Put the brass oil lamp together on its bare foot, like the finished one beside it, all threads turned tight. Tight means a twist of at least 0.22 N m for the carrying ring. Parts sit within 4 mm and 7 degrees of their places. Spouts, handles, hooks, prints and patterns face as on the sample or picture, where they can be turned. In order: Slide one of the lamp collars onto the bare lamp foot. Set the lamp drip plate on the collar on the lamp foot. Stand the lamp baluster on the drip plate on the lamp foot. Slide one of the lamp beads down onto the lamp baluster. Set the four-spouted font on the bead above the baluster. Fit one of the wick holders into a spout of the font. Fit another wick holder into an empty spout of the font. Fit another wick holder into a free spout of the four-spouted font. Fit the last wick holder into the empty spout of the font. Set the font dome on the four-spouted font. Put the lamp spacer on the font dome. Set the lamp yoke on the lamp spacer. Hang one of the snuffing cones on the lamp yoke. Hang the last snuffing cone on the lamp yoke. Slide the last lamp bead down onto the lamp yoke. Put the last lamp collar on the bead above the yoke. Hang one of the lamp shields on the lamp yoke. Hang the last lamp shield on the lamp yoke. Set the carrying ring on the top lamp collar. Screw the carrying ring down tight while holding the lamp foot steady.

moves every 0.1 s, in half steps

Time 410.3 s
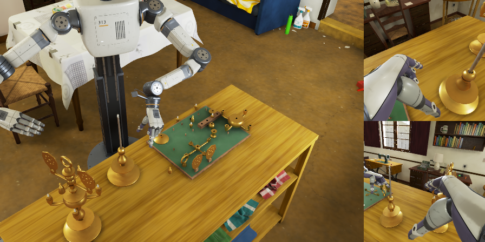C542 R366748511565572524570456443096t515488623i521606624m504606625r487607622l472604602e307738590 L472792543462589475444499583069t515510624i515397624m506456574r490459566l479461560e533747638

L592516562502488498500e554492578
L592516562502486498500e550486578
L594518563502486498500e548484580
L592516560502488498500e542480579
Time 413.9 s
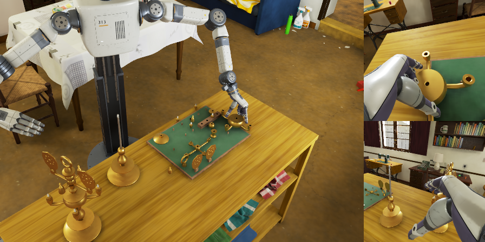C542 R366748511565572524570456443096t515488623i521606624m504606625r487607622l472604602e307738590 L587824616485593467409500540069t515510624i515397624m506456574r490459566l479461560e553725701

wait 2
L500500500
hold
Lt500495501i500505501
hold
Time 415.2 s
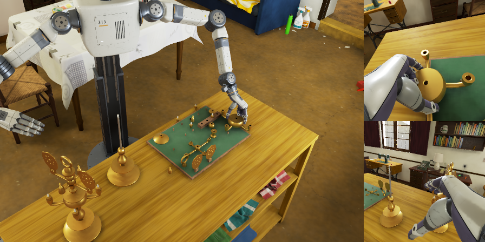C542 R366748511565572524570456443096t515488623i521606624m504606625r487607622l472604602e307738590 L587825616485593467408500540056t515502624i515406625m506456573r490459564l479461558e553725701

Lm500500497r500500497l501500497
L500492500t502468499i502531498m500500497r500500497
L500476500m500500497l501499498
L498450498m500500497r500500497l500500498
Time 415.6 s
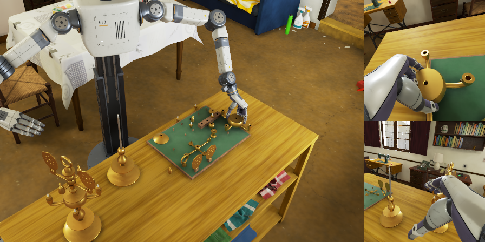C542 R366748511565573524570456443096t515488623i521606624m504606625r487607622l472604602e307738590 L587824616485593468408499540055t515501625i515407626m506456569r490460561l479460555e553725701

L494420495
L475404487500504500500m500500497r500499497l500500498
L451406470500508500500
L428420456500512500500m500500497l500499498
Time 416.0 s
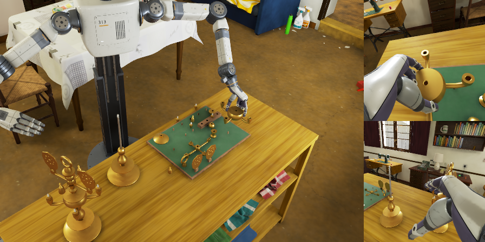C542 R366748511565573524570456443096t515488623i521606624m504606625r487607622l472604602e307738590 L582808613485593468409500542054t515501625i515407626m506456565r490459558l479460553e554716706

L419432447498512500500m500499498r499499498
L417438447500512500500
L415436446500512500500
L417436451500512500500r500499499l500499499
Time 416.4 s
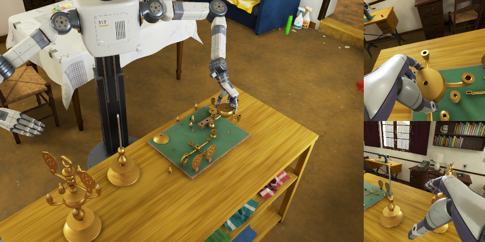C542 R366748511565573524570457443096t515488623i521606624m504606625r487607622l472604602e307738590 L566796603482594469413500549055t515501625i515407626m506455563r490458556l478459551e554715705

L417436449498514500500
L415436448500514502500
L415436446500512502500
L415438446500512500500e507514454
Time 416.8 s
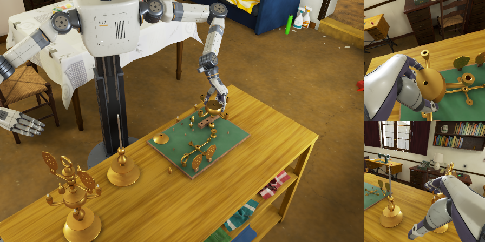C542 R366748511565573524570456443096t515488623i521606624m504606625r487607622l472604602e307738590 L549784592479593471418499557055t515501625i515407626m506455563r490457555l478458551e555718700

L417438449498512500500
L417438449500514500500
L417438449500512500500t503468499i501531498
L415436446500512500500
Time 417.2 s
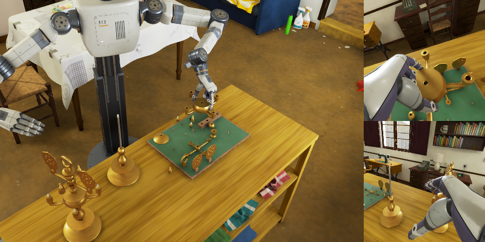C542 R366748511565573524570456443096t515488623i521606624m504606625r487607622l472604602e307738590 L533772582477593473423500564055t515501625i515407625m506455563r490457555l478458551e556721689

L417436449500512500500
L415436448500514502500e495508417
L417438449500512500500e492504413
L415436448498512500500e486502408
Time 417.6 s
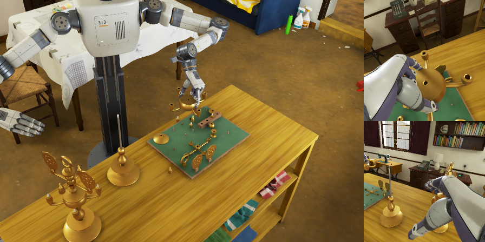C542 R366748511565573524570457443096t515488623i521606624m504606625r487607622l472604602e307738590 L516760571475593475429500570055t515501625i514407625m506455563r490457555l478458551e555724672

L415436448500512500500e481498403
L417438449500512500500e476492405
L417436447500514500500e470490404
L417438449498512500500e466482408
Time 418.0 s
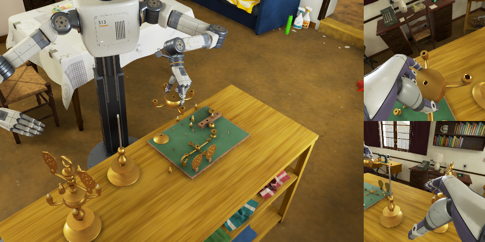C542 R366748511565573524570457443096t515488623i521606624m504606625r487607622l472604602e307738590 L500748561473593477435500576055t516501625i513407625m506455563r490457555l478458551e550723652

L417436449498512502500
L417438449500512500500
L415438448500512500500
L413448446500510500500
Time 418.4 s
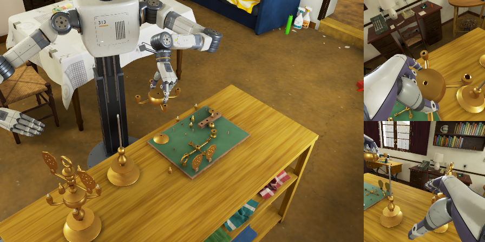C542 R366748511565573524570457443096t515488623i521606624m504606625r487607622l472604602e307738590 L483737550471593479442500581055t516501625i513407625m506455563r490457555l478458551e541718634

L410458444498508500500t501468499e438472421
L406472441498506500500e432474424
L404486443500504500500e424482427
L404498443500502502500e419490433
